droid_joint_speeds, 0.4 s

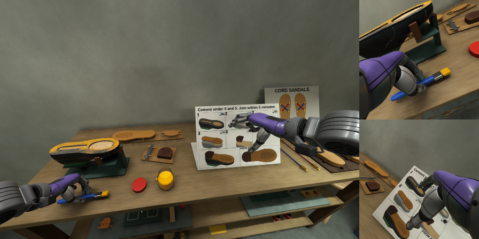R joints 53 97 -29 130 59 -25 44, 489 -270 230, 37 22 -90, 87 26 42, 90, tips 15 -6 124, 24 100 126, 6 99 125, -10 40 66. L joints 73 83 -71 118 47 -37 59, 459 316 29, 1 -19 -98, -100 -4 0, 9, tips 16 -33 124, 24 -57 125, 7 -57 125, -10 -43 56. Torso joints 403. Base. Camera 185 -11 505, 85 -10 -52, -12 -99 0

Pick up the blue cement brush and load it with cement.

[0.00, 0.00, 0.00, 0.00, 0.00, 0.00, 0.00, 0.06, 0.000, 0.000, 0.000, 0.000, 0.000, 0.000, 0.000, 0.000, 0.000, 0.000, 0.000, 0.000, -0.04, -0.03, -0.01, -0.04, -0.07, 0.04, 0.04, 1.00, 0.000, 0.000, 0.000, 0.000, 0.000, 0.000, 0.000, 0.000, 0.000, 0.000, 0.000, 0.000, 0.000, 0.000, 0.000, 0.000]
